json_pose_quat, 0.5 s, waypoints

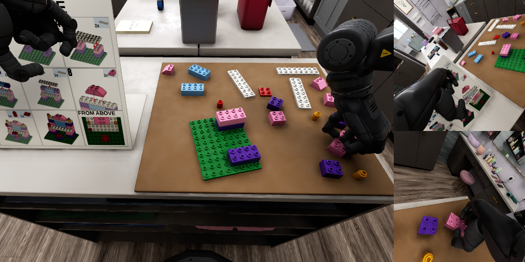R 417 -316 21, 0 1 -100, -74 -67 0, 15, tips 17 25 107, 18 67 108, 6 43 69, -10 40 61, -21 40 55. L 409 222 222, 1 0 -100, -94 34 0, 21, tips 16 -22 107, 17 -72 108, 7 -44 74, -10 -41 66, -21 -39 59. Base. Head 2 42. Camera 169 3 387, 60 2 -80, 3 -100 -1
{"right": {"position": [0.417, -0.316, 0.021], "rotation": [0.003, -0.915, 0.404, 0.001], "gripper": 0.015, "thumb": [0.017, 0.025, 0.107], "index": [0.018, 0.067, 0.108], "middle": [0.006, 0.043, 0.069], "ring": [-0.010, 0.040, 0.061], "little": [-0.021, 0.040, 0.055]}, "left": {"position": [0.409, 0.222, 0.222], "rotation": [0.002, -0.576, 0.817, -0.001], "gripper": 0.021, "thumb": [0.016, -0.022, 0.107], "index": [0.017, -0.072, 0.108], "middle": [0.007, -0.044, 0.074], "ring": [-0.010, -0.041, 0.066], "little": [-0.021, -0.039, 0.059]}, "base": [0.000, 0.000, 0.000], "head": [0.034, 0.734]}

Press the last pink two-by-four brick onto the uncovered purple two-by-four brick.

{"right": {"position": [0.415, -0.302, 0.044], "rotation": [0.003, -0.907, 0.421, 0.002], "gripper": 0.000, "thumb": [0.018, 0.036, 0.103], "index": [0.019, 0.056, 0.103], "middle": [0.006, 0.043, 0.064], "ring": [-0.010, 0.041, 0.057], "little": [-0.021, 0.041, 0.052]}, "left": {"thumb": [0.017, -0.022, 0.107]}, "base": [0.000, 0.000, 0.001], "head": [0.035, 0.734]}
